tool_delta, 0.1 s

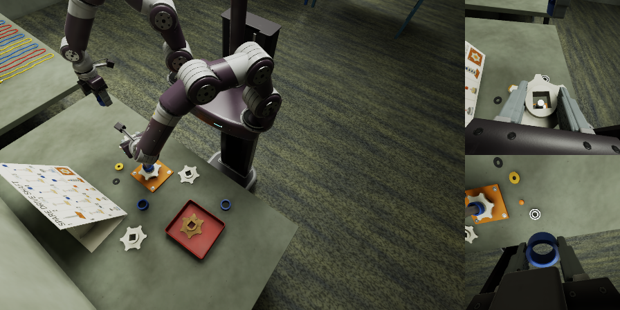R -508 687 674, 0 100 -1, -80 1 60, 47. L -359 709 490, -54 58 61, 75 0 66, 47. Base. Camera 1001, 4 85 52, 100 -4 0

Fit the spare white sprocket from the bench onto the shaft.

R500500500500500500490 L480500514500499500490
